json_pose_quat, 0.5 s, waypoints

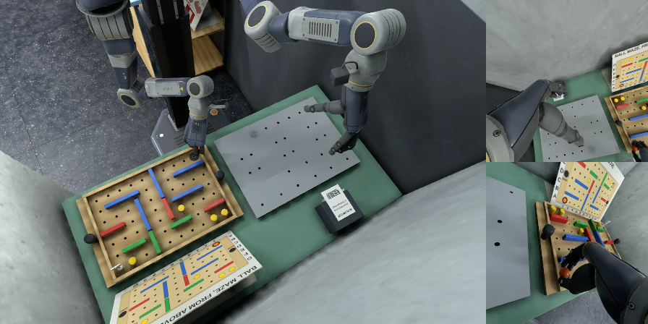R 385 -107 78, 0 0 -100, 78 -62 0, 18, tips 15 30 125, 23 63 125, 6 63 126, -10 42 56, -22 42 51. L 648 97 464, -30 -29 -91, -93 -13 35, 96, tips 15 12 123, 21 -106 124, 4 -106 125, -13 -107 122, -28 -104 102. Base. Camera 808 -269 1035, -29 26 -92, 50 86 8
{"right": {"position": [0.385, -0.107, 0.078], "rotation": [0.001, -0.900, -0.436, 0.000], "gripper": 0.018, "thumb": [0.015, 0.030, 0.125], "index": [0.023, 0.063, 0.125], "middle": [0.006, 0.063, 0.126], "ring": [-0.010, 0.042, 0.056], "little": [-0.022, 0.042, 0.051]}, "left": {"position": [0.648, 0.097, 0.464], "rotation": [0.213, 0.750, -0.626, -0.021], "gripper": 0.096, "thumb": [0.015, 0.012, 0.123], "index": [0.021, -0.106, 0.124], "middle": [0.004, -0.106, 0.125], "ring": [-0.013, -0.107, 0.122], "little": [-0.028, -0.104, 0.102]}, "base": [0.000, 0.000, 0.000]}

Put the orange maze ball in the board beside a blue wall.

{"right": {"position": [0.383, -0.140, 0.065], "rotation": [0.000, -0.927, -0.375, 0.002], "gripper": 0.003, "thumb": [0.016, 0.040, 0.122], "index": [0.023, 0.058, 0.124], "middle": [0.006, 0.058, 0.124], "little": [-0.021, 0.041, 0.052]}}
